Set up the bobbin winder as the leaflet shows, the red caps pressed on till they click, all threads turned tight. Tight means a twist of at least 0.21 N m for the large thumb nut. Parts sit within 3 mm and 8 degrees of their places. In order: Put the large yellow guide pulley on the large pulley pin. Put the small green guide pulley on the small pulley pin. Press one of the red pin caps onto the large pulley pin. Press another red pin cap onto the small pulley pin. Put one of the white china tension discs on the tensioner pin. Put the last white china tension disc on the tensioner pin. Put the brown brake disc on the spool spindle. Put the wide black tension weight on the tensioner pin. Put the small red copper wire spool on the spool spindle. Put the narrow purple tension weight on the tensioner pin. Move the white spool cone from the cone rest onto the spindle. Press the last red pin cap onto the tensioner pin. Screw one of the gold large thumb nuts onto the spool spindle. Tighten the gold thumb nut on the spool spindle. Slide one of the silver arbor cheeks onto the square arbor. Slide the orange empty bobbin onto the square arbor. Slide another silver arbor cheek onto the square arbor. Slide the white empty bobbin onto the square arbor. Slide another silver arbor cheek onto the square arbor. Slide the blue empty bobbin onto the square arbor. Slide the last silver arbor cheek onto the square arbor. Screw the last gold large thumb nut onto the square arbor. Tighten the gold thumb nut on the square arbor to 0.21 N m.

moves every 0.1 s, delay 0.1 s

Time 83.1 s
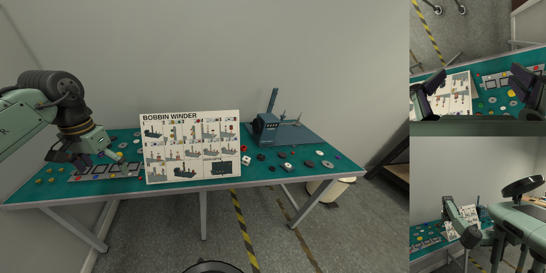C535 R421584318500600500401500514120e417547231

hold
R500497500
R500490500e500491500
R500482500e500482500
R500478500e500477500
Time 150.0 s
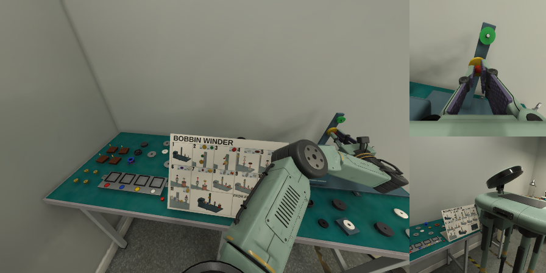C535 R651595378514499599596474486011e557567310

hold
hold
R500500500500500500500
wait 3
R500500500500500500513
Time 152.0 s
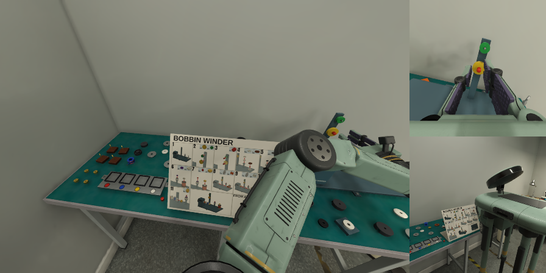C535 R646582361506509599598480496024e554555309

R458475484491503509500
R449483486492507509500e442472523
R448487486492509509500e436486527
R447489487493510509500e433498528
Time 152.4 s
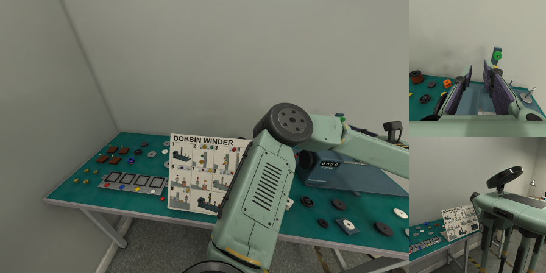C535 R630574355511520597599490491024e540545314

R446488488493511509500e433503524
R447489488493511509500e435509520
R447489488493511509500e435506512
R446489487493511509500
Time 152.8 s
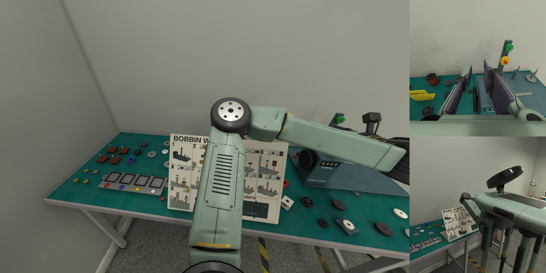C535 R608570350524531592597501475024e512545324

R446489487493511509500
R447490486493511510500
R447492485493511510500
R447493484493511509500
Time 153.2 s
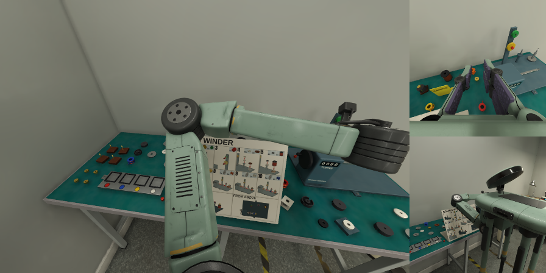C535 R584565343534545583590511457024e478546323

R447493484493511509500
R447493484494511509500
R448494483494511509500
R447495481494511509500e449521476
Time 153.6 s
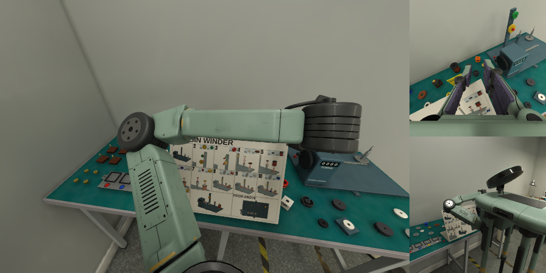C535 R562562336540556572580517442024e454554316

R448496481494511509500
R448497480494511510500
R448498480494511510500
R448498480495511509500
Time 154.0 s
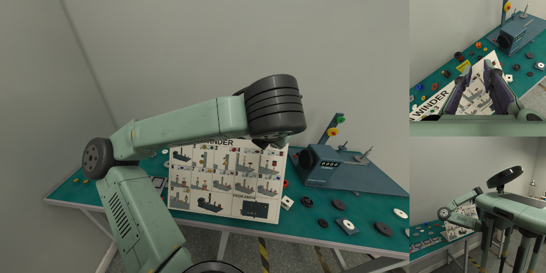C535 R540561328543567561567522429024e437564306

R447499480495512509500e467524469
R446501481494512510500e465516460
R447504483493511510500e466511454
R448509485493510510500e469509450
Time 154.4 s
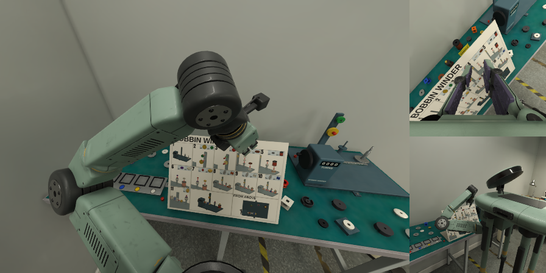C535 R519562320543576549551524418024e423572291

R448515488492510510500e472507445
R448521492492510511500e474505440
R451526496492508511500e480500441
R454531500492507511500e487497448
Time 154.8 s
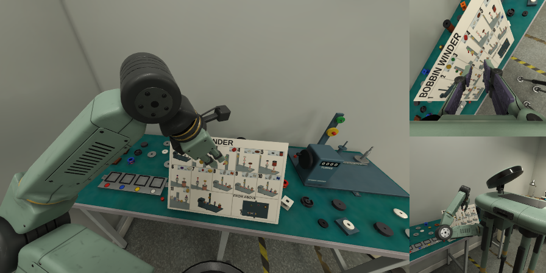C535 R498570316536586535536522409024e412575267

R455535504491506511500e490497453
R459539507491505510500e495497465
R463540509492504510500e498492472
R464541510493504511500e500487476
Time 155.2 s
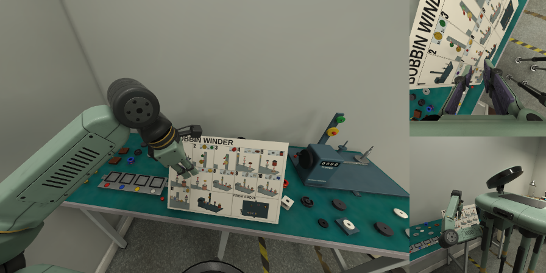C535 R483583318528593523527515405024e410575254

R463541510493503511500e500489481
R464541511493503510500e500497492
R464542511492504510500e501492496
R464542511493504511500e502488498
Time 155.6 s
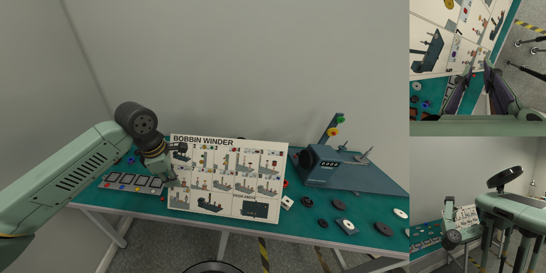C535 R466603323514599509519506402024e410571246

R466541510494503511500e501494502
R472541509495503509500
R480541508496502506500
R490532505498501503500
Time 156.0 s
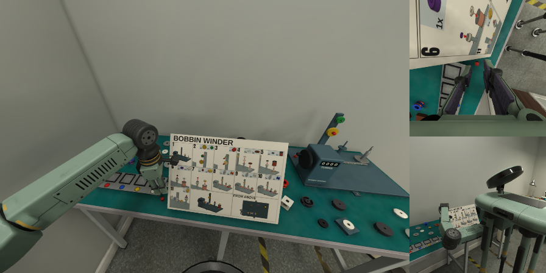C535 R455618326503600501514501401024e410571247

R496522502
R500510501
hold
R500500500500500501500
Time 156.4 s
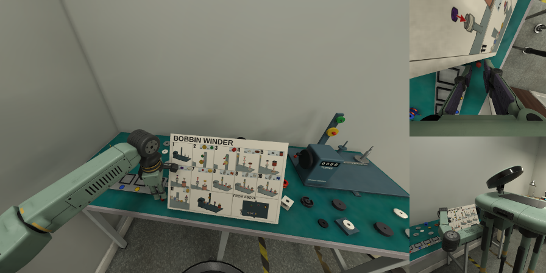C535 R453626327501600500514500401024e409575248

R500499500
R500501500
R500506499
R499512498
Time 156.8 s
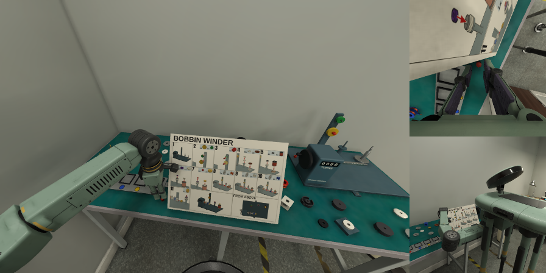C535 R453626327500600500514500401024e409574248

R499516498500501501500
R499517498
R500514499
R500509500
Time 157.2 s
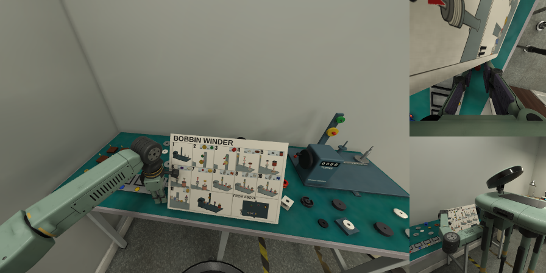C535 R452633326499600500513500401024e409578247

R500505500
hold
hold
R499500500500499500476
hold
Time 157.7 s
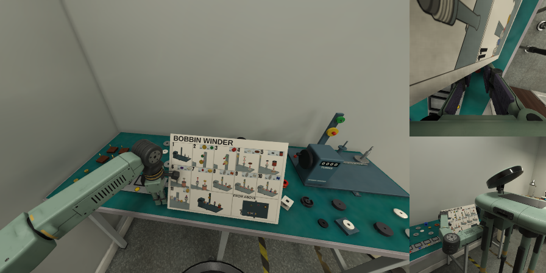C535 R452635326500600500513500401024e409579247

hold
hold
hold
hold
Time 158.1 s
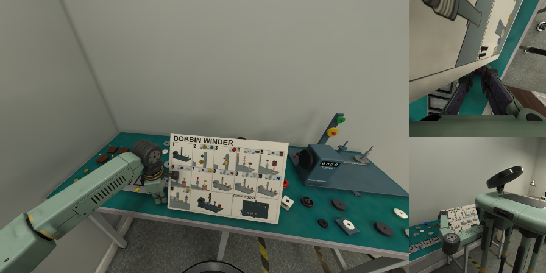C535 R452635326500600500514500401012e409579247

hold
hold
hold
hold
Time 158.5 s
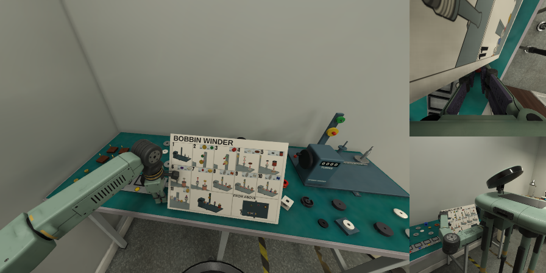C535 R452635326500600500514500401011e409578247

R500490500
R501479500
R502465500501500500500
R505456501
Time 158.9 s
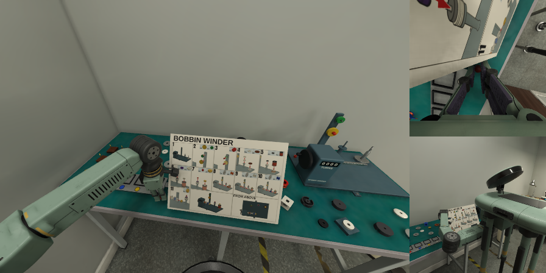C535 R453627326500600500514501401011e409574247

R514452501503501500500
R525452501506501500500
R534456500508501500500
R538461501509501499500
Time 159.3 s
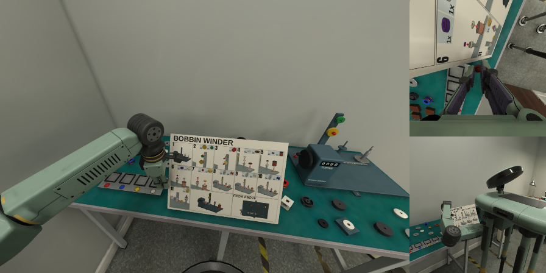C535 R460609326499600507513507401011e410567248

R542462501510501499500
R543462502511501499500
R543464501511501499500
R543463502511501499500
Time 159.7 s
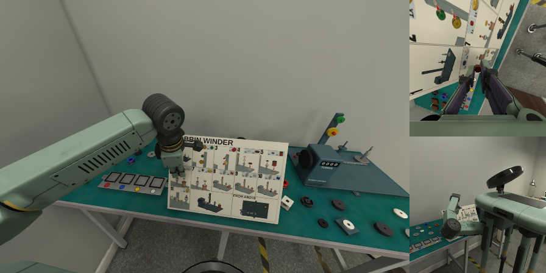C535 R479591327500597523512523403011e414555254

R544464503510501499500
R544466505510501499500
R545469508511501498500e515484532
R547470510511501498500e517488539
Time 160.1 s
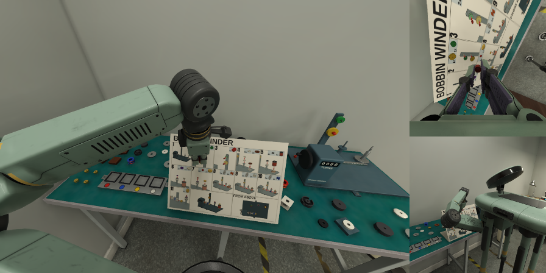C535 R497577329501593537511537408011e420545264

R549473513511501497500e520492546
R549477514511501497500e524492547
R551479516512501497500e528494550
R551482518512501497500e533495549
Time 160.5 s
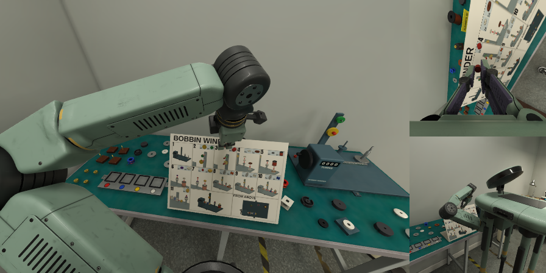C535 R518567334505586551511551414011e431541283

R552485519512501497500e536498549
R553487518512501496500e540499546
R553490517512501497500e543501544
R554493517511501497500e545498537
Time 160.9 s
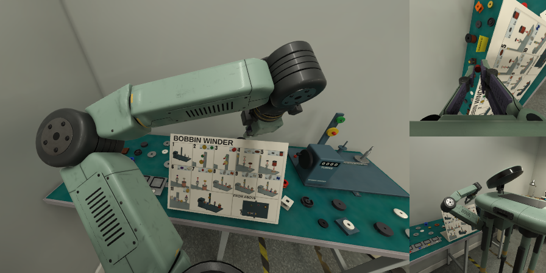C535 R537562341508577563513562422011e442540298

R554498516511501497500e546500534
R554500514511501497500e546500529
R555504513511501497500e550507530
R555506513511501498500e550504523
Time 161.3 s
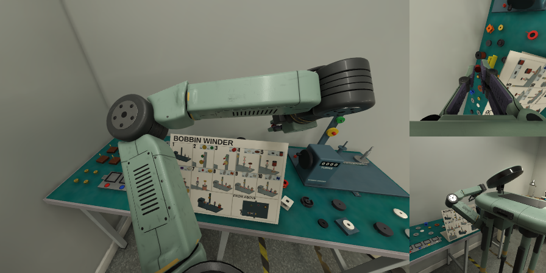C535 R559561347511567574515572432011e462539313

R554508512511502498500e550508521
R554508512511502498500e550510519
R555510512511501498500e550507514
R555510513512501498500e551511512
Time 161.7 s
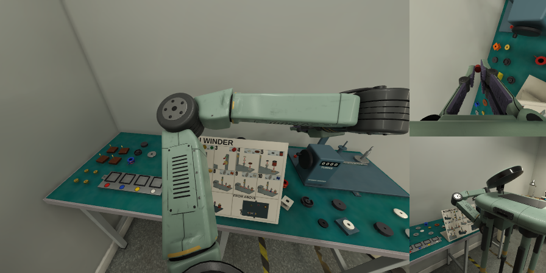C535 R585564352514553583516582445011e489542323

R554510513512501498500e551517511
R553512514512501498500e550516507
R553513515512500498500e550510500
R553513515513500498500e550510497
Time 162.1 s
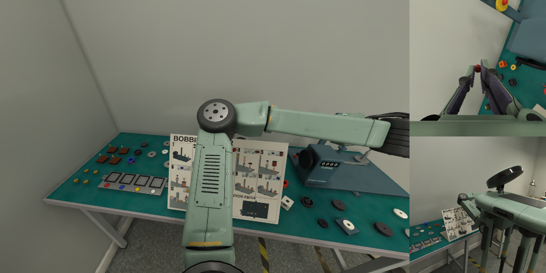C535 R607568357516538591519589459011e510547325

R553513515513500498500
R552514515514499498500
R551515515514499498500e550512487
R552515515514499498500
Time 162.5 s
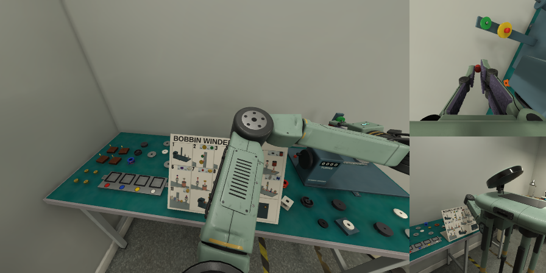C535 R629573363515520597522595477011e532552321

R550514516513499498500
R545514514512499498500e545520480
R535511511510500499500e536511480
R522506508507500500500e522507486
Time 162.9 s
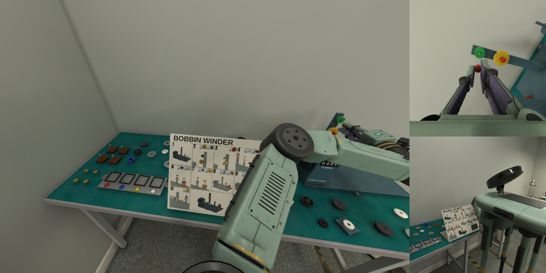C535 R646577367513504599525596493011e548558315

R509503506
hold
hold
R499500501500500500500
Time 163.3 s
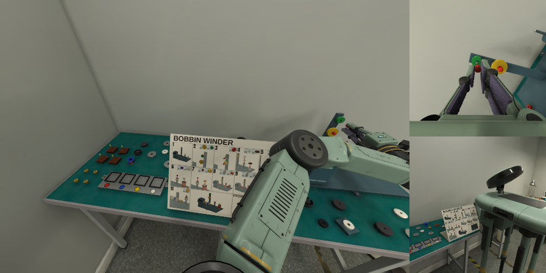C535 R651579369513500599525597497011e554561311

R500500502
R500499508500501500500
R499499514
R500499516
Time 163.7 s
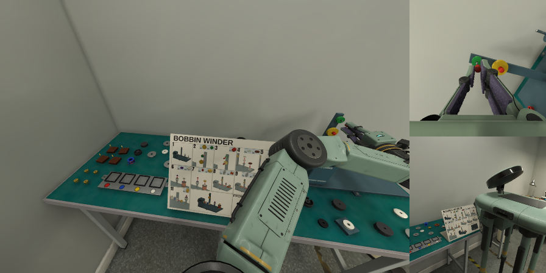C535 R651578371514500599525597497011e554561312

R501500512
R502500509
R501500508e500497498
R501500507e502494496
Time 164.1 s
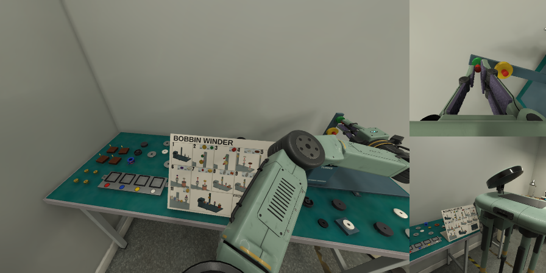C535 R651578376514500599525597497011e553562312

R501499506e502494496
R500500506e501497498
hold
hold
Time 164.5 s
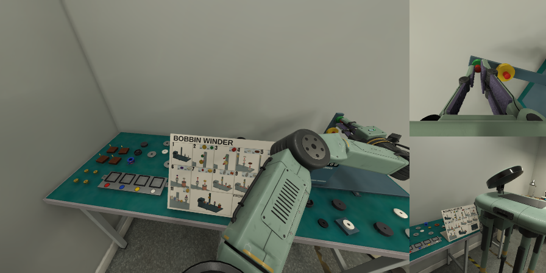C535 R651578378514500599525597497011e554560311

R499501505
R498501509
R498501512
R497502514
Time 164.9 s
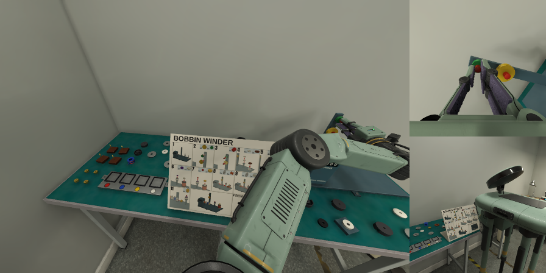C535 R651578379515500599525597496011e554560311

R496502516
R496502518
R495502519499499500500
R495502520
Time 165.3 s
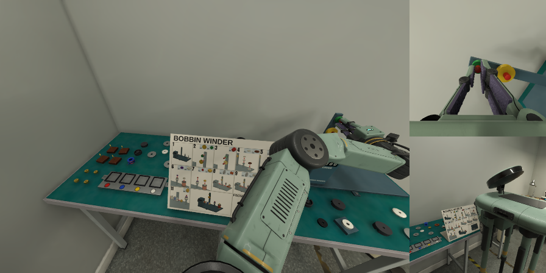C535 R652578379516500599525597496011e554560312

hold
hold
R496502515
R497502510
R498502506
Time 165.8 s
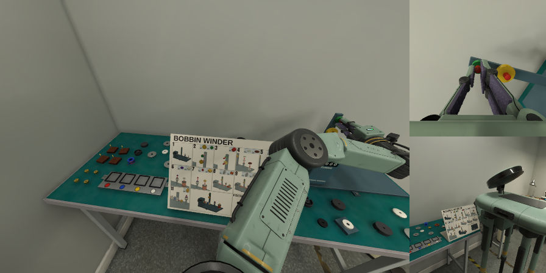C535 R652578379516500599525597496011e553560312

R498501504
R498501502
R498501501
R498501500
R499501499
hold
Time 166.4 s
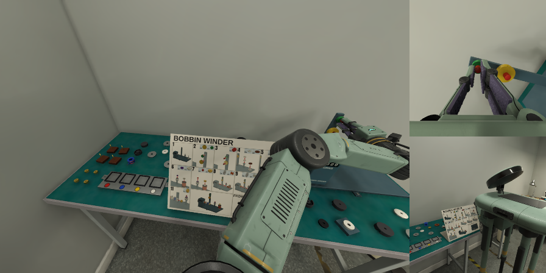C535 R652578378515500599525597496011e554560311

hold
R500500500500500500500
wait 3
R500500499500500500514
hold
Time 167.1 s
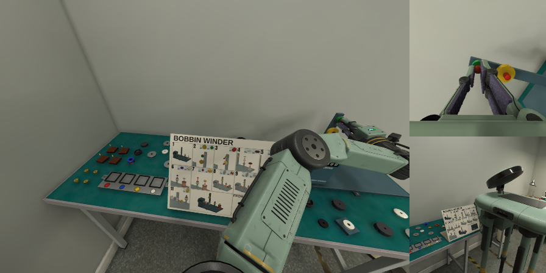C535 R652578378515500599526597496011e554560311

hold
hold
hold
hold
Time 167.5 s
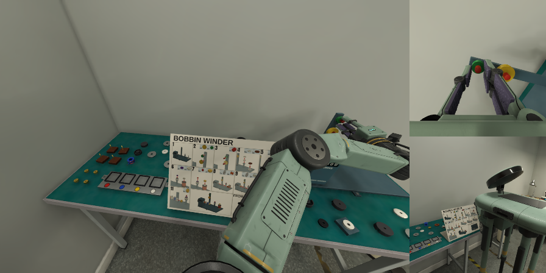C535 R652578378515500599526597496025e554560311

R499500496
R497501487
R490501480498500501523
R475501481493500501500
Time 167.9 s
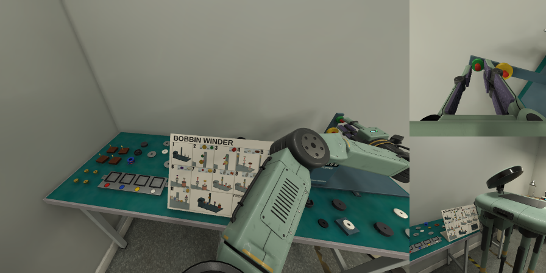C535 R650578374515501599525597495026e552558311

R460501490488500502500
R449502502485501503500
R445504511483501503500e441481522
R443504515483501503500e437497525
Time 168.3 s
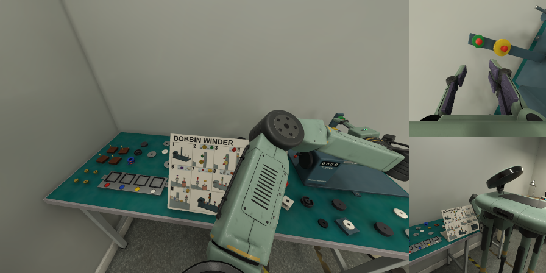C535 R631579373516520597521595477048e533549319

R444504515484501503500e437510525
R443504516485501503500e438508518
R442503516485501502500e439513515
R442502514487500501500e441513510
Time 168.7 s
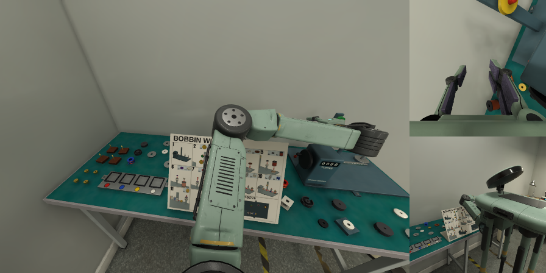C535 R608580379517541590517588456048e507552327

R443503513489500501500e444509504
R444504513490500501500
R442503513491499500500
R443503512492499500500
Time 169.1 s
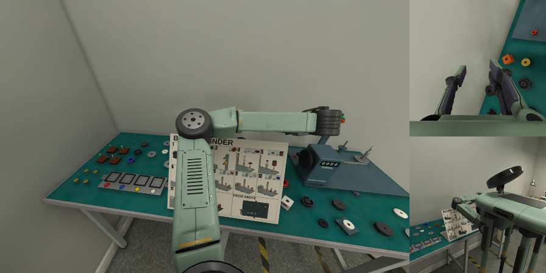C535 R585582384517554583517581444048e485555328

R442504512492499500500
R442505512492499500500
R444506510491500500500
R444507510491500501500
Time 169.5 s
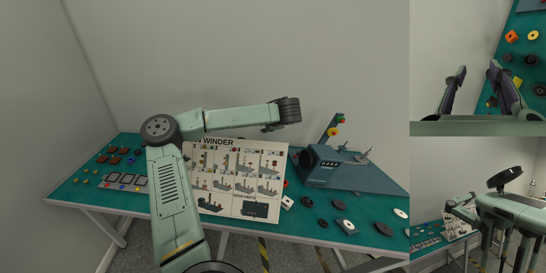C535 R564583388517561577517575436048e469557324

R443508510490499501500
R443509510490499501500
R444510509489499502500
R444512508488499503500
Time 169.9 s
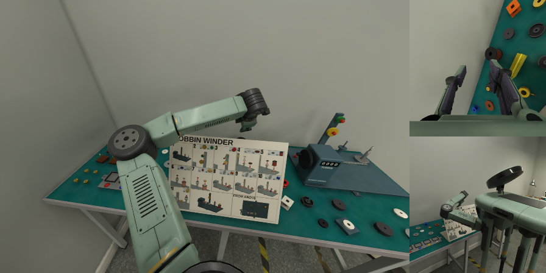C535 R538587392515573566516564425048e448561314

R444512507488499503500
R443513508488499502500e478504483
R444513507488499502500
R445514507488499503500
